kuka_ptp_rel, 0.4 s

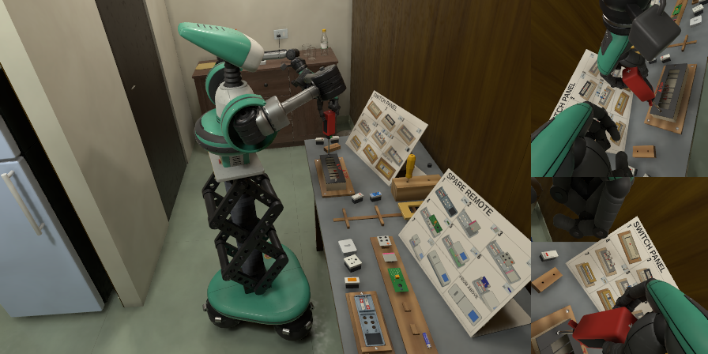R joints 113 5 -106 101 -111 79 -99, 436 93 257, 5 -24 -97, 97 25 -2, 36, tips 16 19 124, 23 70 125, 7 70 126, -10 43 55, -22 42 51. L joints 108 85 -100 120 108 -60 -23, 410 254 288, -1 0 -100, -58 82 1, 7, tips 17 -31 106, 18 -63 108, 7 -43 74, -10 -40 66, -21 -39 60. Torso joints 324. Base. Camera -162 -1321 993, 16 81 -56, 96 -26 -10

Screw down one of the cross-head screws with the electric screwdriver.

R: PTP_REL {A1 -0.21, A2 -0.03, A3 -0.24, A4 -0.07, A5 -0.24, A6 -0.20, A7 0.10}
R: GRIP(20.8)
R: SET_index({index_x 0.9, index_y 0.3, index_z 0.9})
L: PTP_REL {A1 0.00, A2 -0.06, A3 -0.01, A4 -0.04, A5 -0.01, A6 0.01, A7 0.02}
L: GRIP(7.2)
